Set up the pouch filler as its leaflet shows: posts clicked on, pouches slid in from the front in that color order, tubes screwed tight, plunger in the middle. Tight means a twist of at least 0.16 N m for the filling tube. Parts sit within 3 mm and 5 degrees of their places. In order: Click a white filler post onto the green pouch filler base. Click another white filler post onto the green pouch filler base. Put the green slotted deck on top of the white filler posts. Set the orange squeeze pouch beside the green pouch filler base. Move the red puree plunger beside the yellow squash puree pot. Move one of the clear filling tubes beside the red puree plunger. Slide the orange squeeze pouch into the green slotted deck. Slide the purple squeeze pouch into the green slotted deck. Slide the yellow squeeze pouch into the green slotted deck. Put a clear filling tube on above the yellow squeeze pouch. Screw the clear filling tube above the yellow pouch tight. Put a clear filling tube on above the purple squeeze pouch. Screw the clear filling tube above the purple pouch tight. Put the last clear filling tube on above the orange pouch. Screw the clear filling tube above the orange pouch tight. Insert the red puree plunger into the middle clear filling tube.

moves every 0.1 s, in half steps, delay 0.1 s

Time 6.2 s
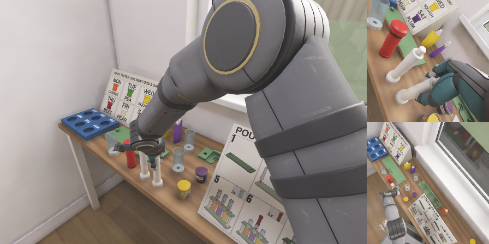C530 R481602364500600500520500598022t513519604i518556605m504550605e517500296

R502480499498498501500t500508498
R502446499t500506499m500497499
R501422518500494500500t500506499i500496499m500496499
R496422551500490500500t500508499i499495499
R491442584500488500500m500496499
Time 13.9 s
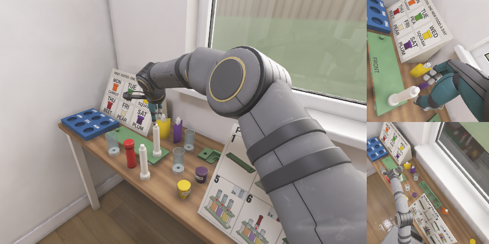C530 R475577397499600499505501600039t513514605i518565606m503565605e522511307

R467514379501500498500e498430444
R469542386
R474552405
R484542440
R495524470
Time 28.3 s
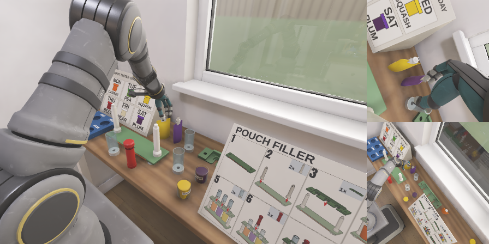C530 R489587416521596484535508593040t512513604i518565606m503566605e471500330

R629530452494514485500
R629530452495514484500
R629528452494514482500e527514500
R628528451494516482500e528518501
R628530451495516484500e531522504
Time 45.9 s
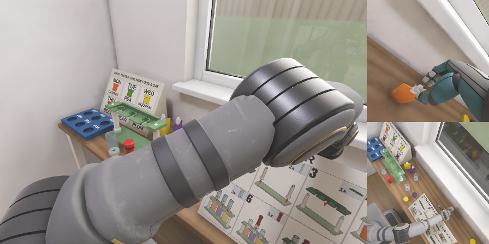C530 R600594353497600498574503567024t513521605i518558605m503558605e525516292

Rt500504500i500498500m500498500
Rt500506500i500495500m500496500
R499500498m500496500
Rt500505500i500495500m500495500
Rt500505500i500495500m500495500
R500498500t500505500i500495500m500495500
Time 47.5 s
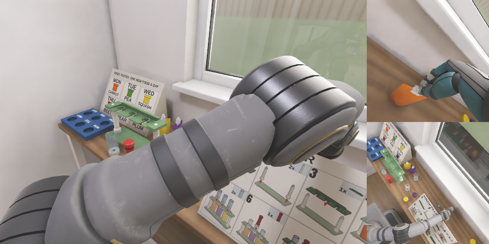C530 R600591353497600498574503567002t513532605i518547606m503546605e524513291

R500372500
R500366500
R500372500
R500408500
hold
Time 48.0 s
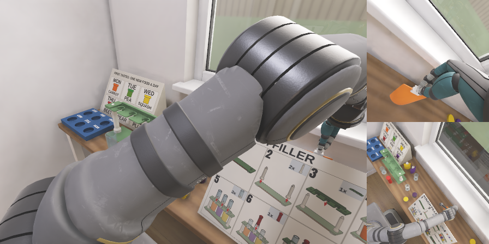C530 R600566353498600498575503567002t513532605i518547606m504546605e519506290

R500482500t501506498
Ri499495498
hold
Rt501507498
R500500500500502500500 B500504500
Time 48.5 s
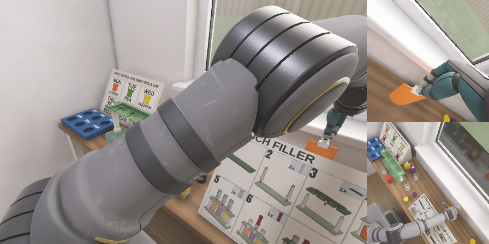C530 R600562353497600498575503567002t513532605i518547605m504546605e519506290

B500516499
B500532499
Ri499494498 B500545499
B500551499
B500548498
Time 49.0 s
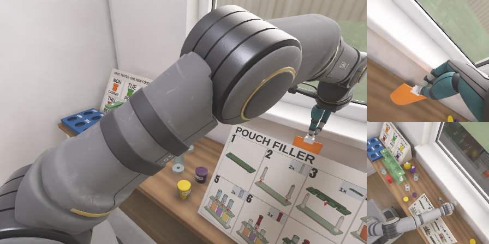C530 R588562362497600498575503566002t513532605i518547605m504546605e505506301

B500538498
B500523499
hold
hold
hold
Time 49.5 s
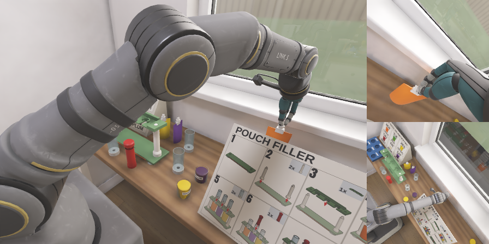C530 R577562370497600498576503565002t513532605i517547606m504546605e496506307

hold
hold
hold
hold
R458490514
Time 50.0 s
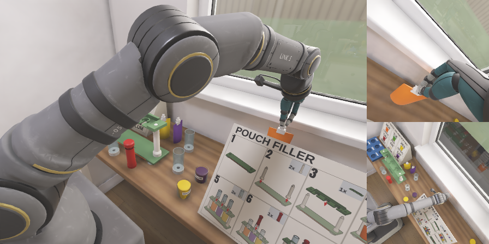C530 R577562370497600498576503565002t513532605i517547606m504546605e496506307

R416482528
R382474539
R370474540
R369474542t502508498i500494498m500499500
R367474543
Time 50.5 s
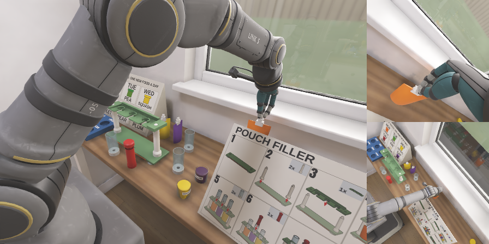C530 R556557377498600498576503565002t513532605i518547606m504546605e483493307

R368472545
R370472543
R370472543
R370474543498502501500
R370474543
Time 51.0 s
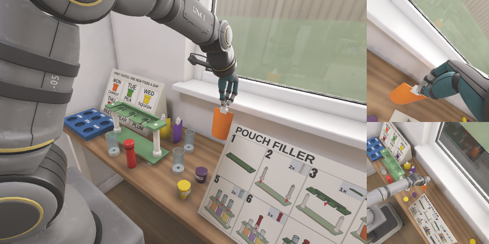C530 R529552386498600498576503565002t514533605i518547606m504546606e466485307

R370474543
R370472543
R370474543
R370472543
R371474542
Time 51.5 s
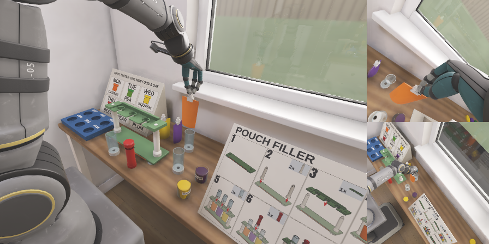C530 R501546395498600497576503565002t514533605i518547606m504546606e456482306

R371474542
R371474542
R370472543
R370472543501502502500
R370472543
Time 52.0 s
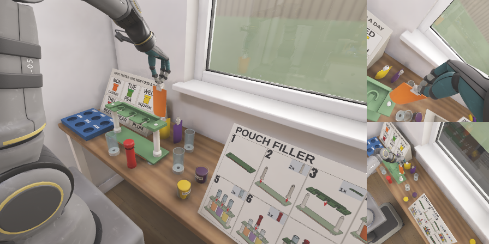C530 R474541404498600497576503564002t514533605i518547606m504546606e453482309

R370474543
R373474544e499520556
R373474544e495524564
R373476544e489530571
R371484542
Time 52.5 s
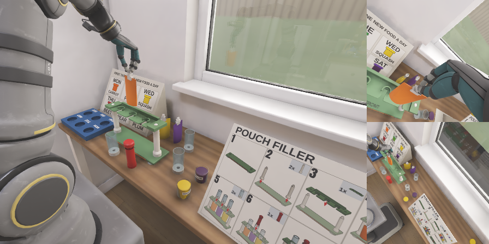C530 R447536413497600498577504564002t514533605i518547606m504546606e452486320

R375508540
R385536537
R412574529
R442604519
R470624510
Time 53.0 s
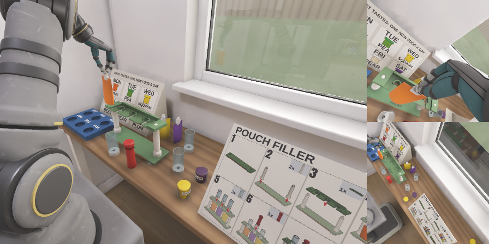C530 R425545421497600498577504564002t514533605i518547606m504546606e445495333

R488634504500502500500
R497638500
R502638499e503532533
R502634499
R503622498
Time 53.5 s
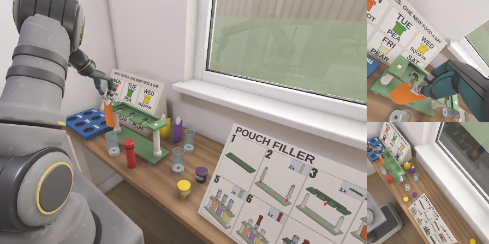C530 R423573421498600497578503563002t514533605i518547606m504546606e445500340

R502584499
R500544497
hold
hold
hold
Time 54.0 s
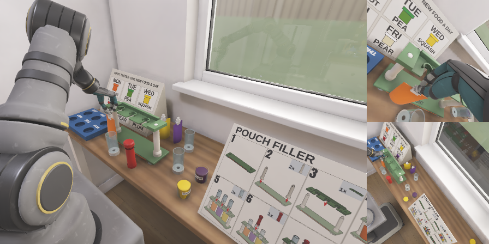C530 R423584421498600498577503563002t514533605i518547606m504546606e444504343

hold
hold
hold
R504498499
hold
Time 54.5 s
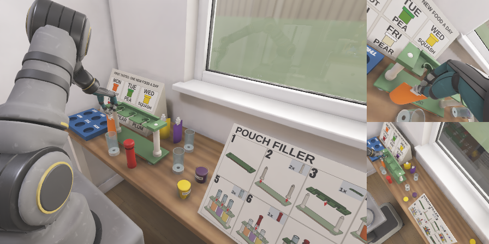C530 R423584421497600498577504563002t514533605i518547606m504546606e444504343

hold
hold
R508494507503492498500
R514490512506484495500
R518490517505484494500
